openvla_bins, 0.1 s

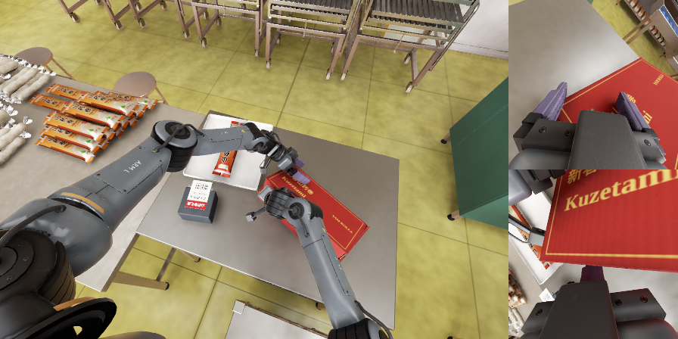R 47 106 834, -12 5 99, 67 74 4, 0. L 190 10 887, 75 52 41, 1 61 -79, 94. Base. Head 43 60. Camera 1669, 0 -51 -86

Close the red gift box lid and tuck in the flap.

123 129 121 128 127 127 14 128 128 128 128 128 128 255 128 128 128 128 128
